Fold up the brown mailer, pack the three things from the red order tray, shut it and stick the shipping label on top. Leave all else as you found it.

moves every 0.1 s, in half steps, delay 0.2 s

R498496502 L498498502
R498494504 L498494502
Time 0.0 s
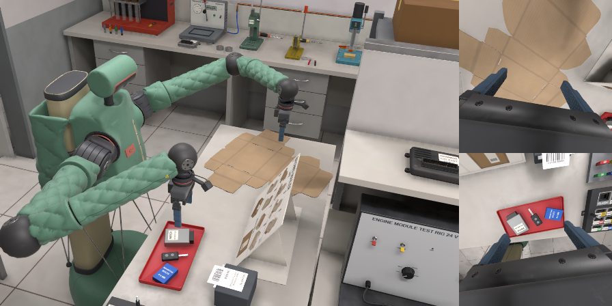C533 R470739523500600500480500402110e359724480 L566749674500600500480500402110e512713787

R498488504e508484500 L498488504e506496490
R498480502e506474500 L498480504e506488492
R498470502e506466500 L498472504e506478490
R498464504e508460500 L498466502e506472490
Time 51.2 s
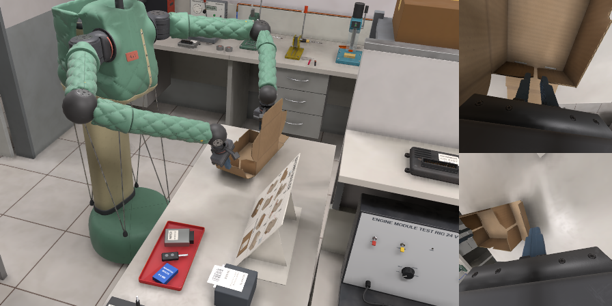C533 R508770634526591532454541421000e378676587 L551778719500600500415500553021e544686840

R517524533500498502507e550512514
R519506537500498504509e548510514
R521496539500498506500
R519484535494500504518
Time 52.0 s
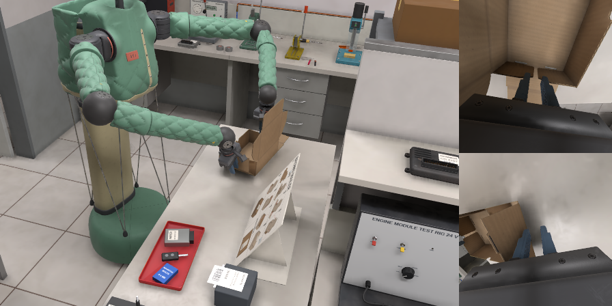C533 R515779646524593529454537419022e392677591 L552778719501600500415501553023e544685841

R524478547477508483500e549466522
R526492551481506479510
R528506551485506479500
R526518551487506482491
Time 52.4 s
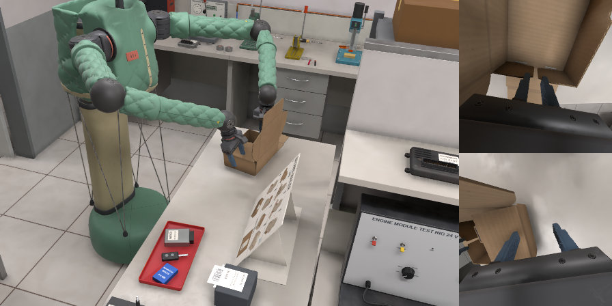C533 R519772654533594509452526416068e400667594 L551778719501600500415501553023e544685841

R524524547488504488500
R519528539484502497478e563522530
R513530526478500507500e573504538
R504532510475500515480e573498542
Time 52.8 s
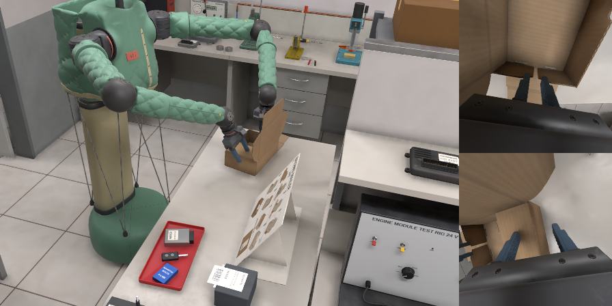C533 R525774664545589498451523416065e408670598 L551778719501600500415501553023e544685840

R496538498475500515500e559502536
R494540496482500511492e545514528
R496546496e531528519
R494544494500500502490
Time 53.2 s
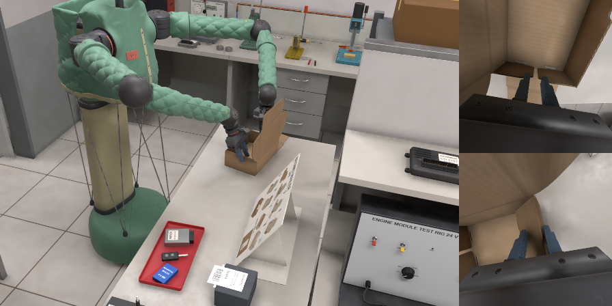C533 R527781667539590483450505413033e421668606 L551778719501600500415501553023e544685840

R490540490502500502490
R492536492502500500490
R494524494500500500479
hold
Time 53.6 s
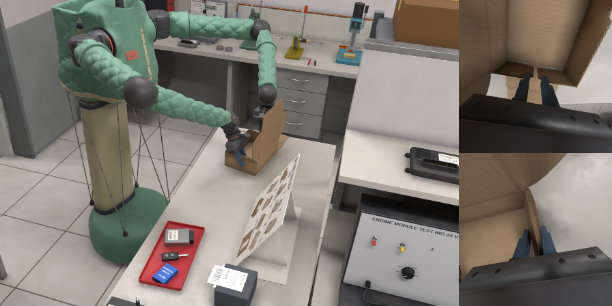C533 R526788666537591479450500413021e424672607 L551778719501600499415501553023e544685840

hold
hold
hold
hold
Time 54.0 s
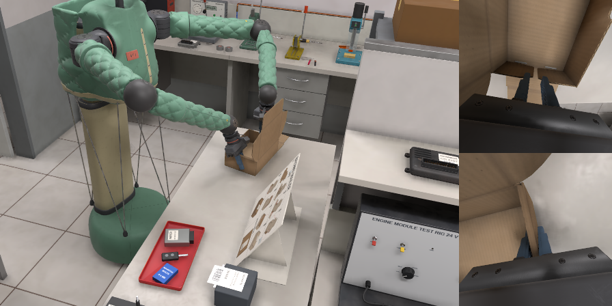C533 R525791665537591479450500413011e423674607 L552778719501600500415501553023e544685840

hold
hold
R500502502502500500500
R500508502
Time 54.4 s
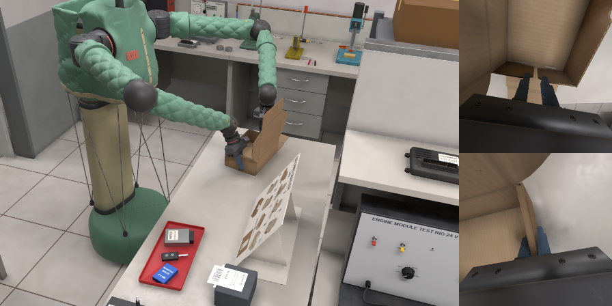C533 R525791665537591479450500413009e423674607 L552778719501600500415501553023e544685840

R500514502
R500522502
R500532502502500500506
R500546502e516532511
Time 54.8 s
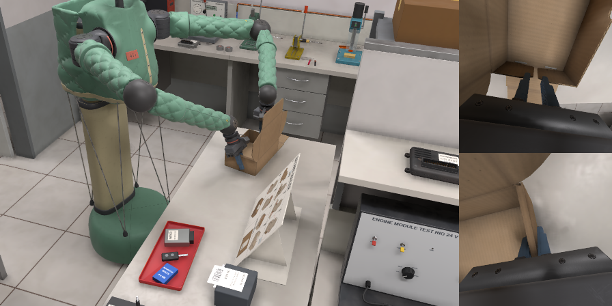C533 R525791665537591479451500413009e423674607 L552778719501600500415501553023e544685840

R500556504
R500552502
hold
hold
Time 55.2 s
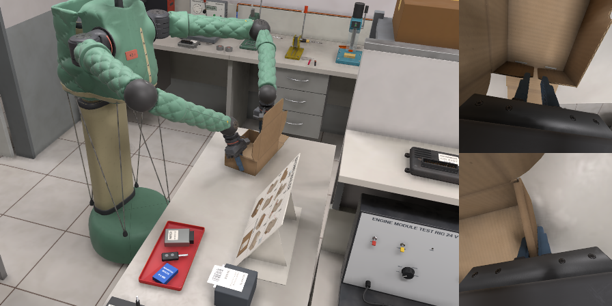C533 R525793665535592480451500413010e424674608 L551778719501600499415501553023e544685840

hold
hold
hold
hold
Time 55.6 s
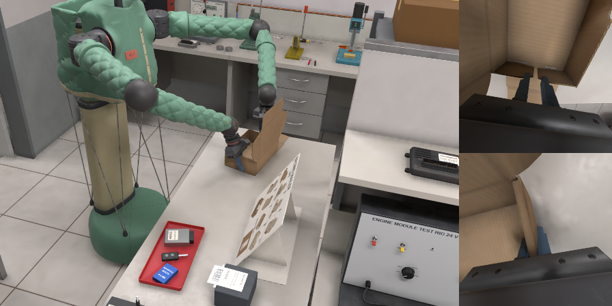C533 R525793665533592481450500413010e425675608 L551778719501600500415501553023e544686840

R504534500496500492510 L494496504
R504528500496500492508 L496478506502496502500
R504526500 L503478516500484502500
L513486528500470500493
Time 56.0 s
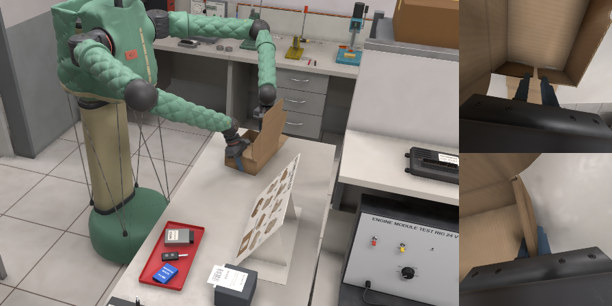C533 R525793665533592481450500413010e425675608 L551778720501600500415501553024e544685840

L519496539500462500500e497496524
L519500539500460500489
L521502537500460500500
L521502535500460500497
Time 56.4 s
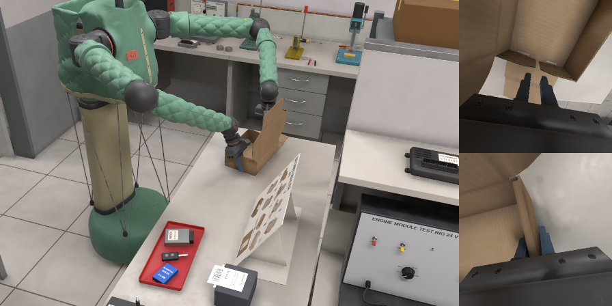C533 R525793665534592482451501413018e424675607 L554775725500600500407500537019e543684845

L521504535500460500500
L521502535500462498497
L521502535500462498500
L521504537500460500500e495502516
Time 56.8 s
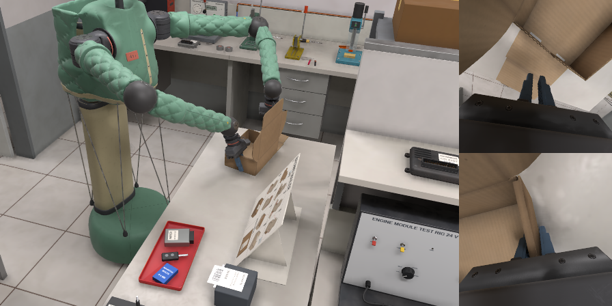C533 R525793665534592482451501413018e423675607 L558776733500600500400500507012e542685853

L519504535500460500500
L519502535500462500492
L521506535500462500500
L521506533500462500500
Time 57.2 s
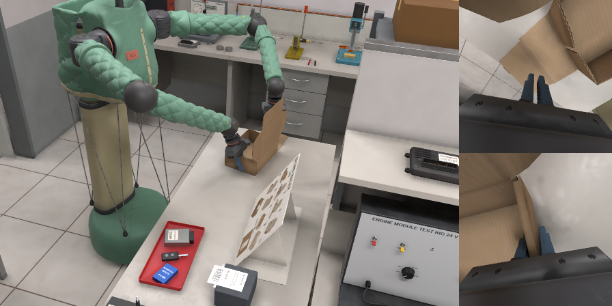C533 R525793665534592482451501413018e423675607 L563777740501600500402501478008e540684859

L521508531500460500500
L523512527500462500500
L525520525500462500500e498508504
L525524525500460500500e500508498
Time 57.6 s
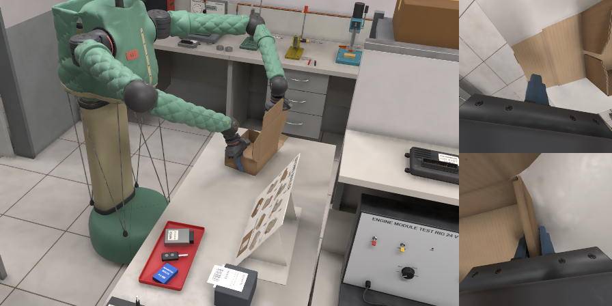C533 R525793665534592482451501413018e423675607 L568779748500600500413500451000e538686865

L525526523500460500500
L525528523500462500500
L525526523500462500500
L523524521500464498500
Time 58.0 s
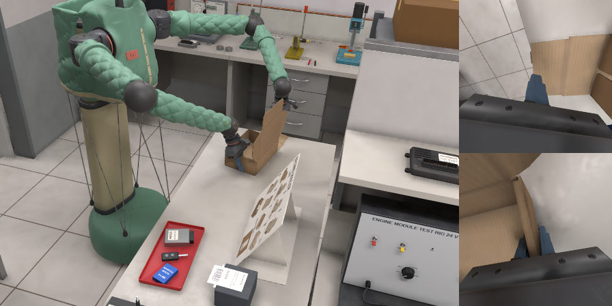C533 R525793665534592482451501413018e423675607 L573784753500600500431500428000e537688867

L514514512500478498500
L504504504500492500500
hold
hold
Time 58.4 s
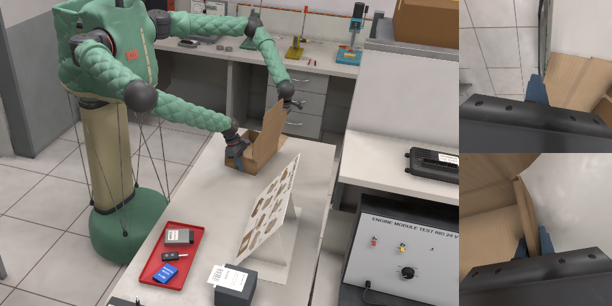C533 R525793665534592482451501413018e423675607 L578789758500600500450500414000e536690869

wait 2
L498496498
L498496496
hold
L498498498
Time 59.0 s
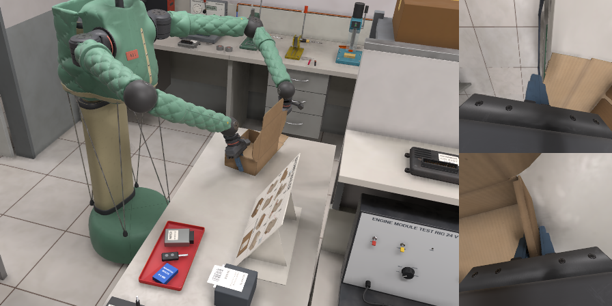C533 R525793665534592482451501413018e423675607 L578789757500600500450500413000e536690869

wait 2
L494514498
L492528496500498500500
L492530494
L492522492e507510476
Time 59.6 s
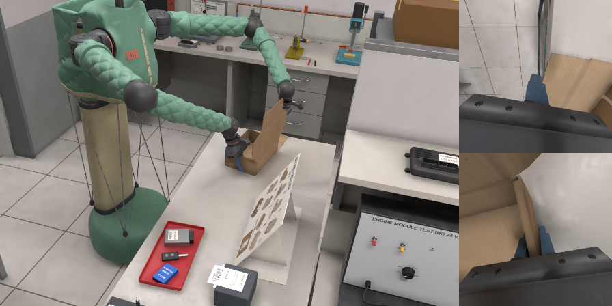C533 R525793665534592482451501413018e423675607 L578790757500600500450500413000e536691868

L490512488
L489496484
L487470484
L487444482496500502500
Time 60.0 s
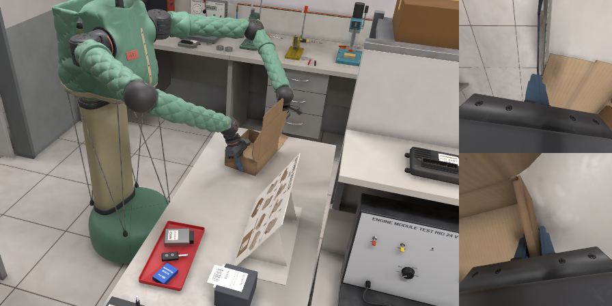C533 R525793665534592482451501413018e423675607 L577796755500600500451500413000e537693866

L479434469486500508500
L473442459476500513500
L472462453467500519500e496508510
L468484449465502521500
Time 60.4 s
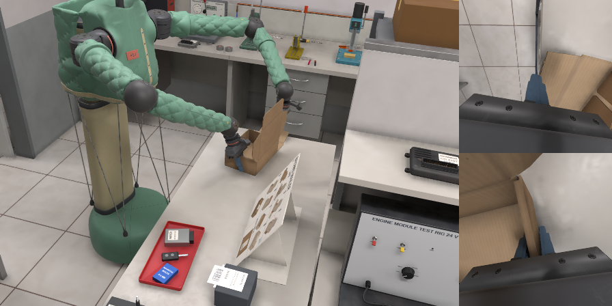C533 R525793666535592482451502413018e423675607 L575787753498600497451497413000e537690868

L468506449463500521500
L472514453465500519500
L479524467478500513500
L483522477492500506510
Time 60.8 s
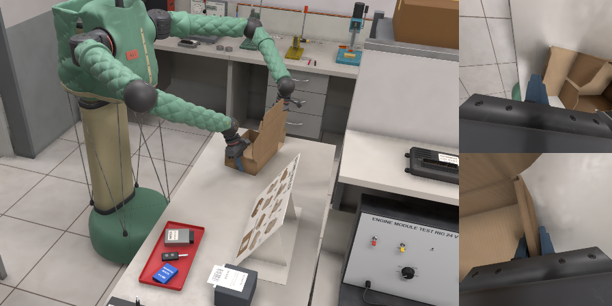C533 R525793666534592482451501413018e423675607 L569782743485595474453470417000e535693871

L487498482498498498509
L489464482500496492522
L485446479501496484500e508472488
L483444475503496480535
